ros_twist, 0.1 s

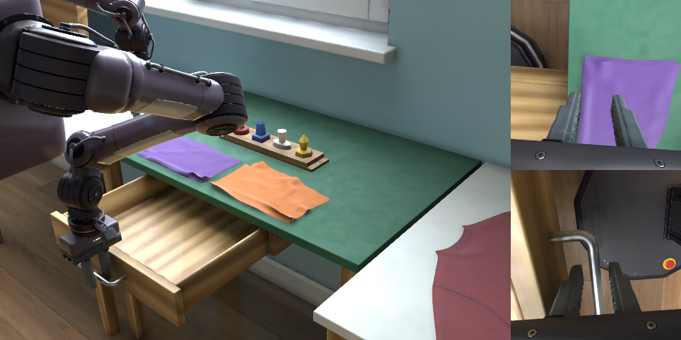R 185 -13 672, 0 0 -100, -100 0 0, 26. L 526 235 846, 0 0 -100, 100 0 0, 32. Base. Camera -292 -917 1430, 64 60 -47, 67 -74 -4

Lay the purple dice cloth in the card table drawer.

right_twist: {linear: {x: 0.005, y: 0.008, z: 0.084}, angular: {x: 0.00, y: 0.00, z: 0.00}}
right_gripper: {position: 0.026}
left_twist: {linear: {x: 0.000, y: 0.000, z: 0.000}, angular: {x: 0.00, y: 0.00, z: 0.00}}
left_gripper: {position: 0.032}
cmd_vel: {linear: {x: 0.000, y: 0.000}, angular: {z: 0.00}}
